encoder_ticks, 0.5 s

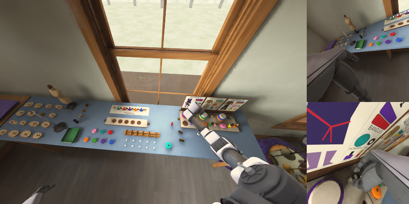R joints 6 31 64 -6 -72 95, 375 -645 67, 0 -1 -100, -12 -99 1, 17, tips 15 31 124, 22 64 125, 5 63 125, -12 43 56, -28 40 51. L joints -13 43 124 28 -68 24, 430 400 239, 0 0 -100, -100 0 0, 96, tips 15 12 123, 26 -105 124, 5 -106 125, -16 -106 122, -40 -102 103. Torso joints 584. Base. Camera 219 -43 908, 47 -35 -81, -59 -81 0
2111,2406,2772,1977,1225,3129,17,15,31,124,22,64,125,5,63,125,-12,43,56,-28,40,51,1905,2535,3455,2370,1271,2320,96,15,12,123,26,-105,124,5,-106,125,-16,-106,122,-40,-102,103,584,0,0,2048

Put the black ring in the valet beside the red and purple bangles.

2142,2379,2680,1941,1289,3139,2,16,43,121,22,57,124,5,58,123,-12,42,56,-27,40,51,1905,2535,3455,2370,1271,2320,96,15,12,123,26,-105,124,5,-106,125,-16,-106,122,-40,-102,103,584,0,0,2048
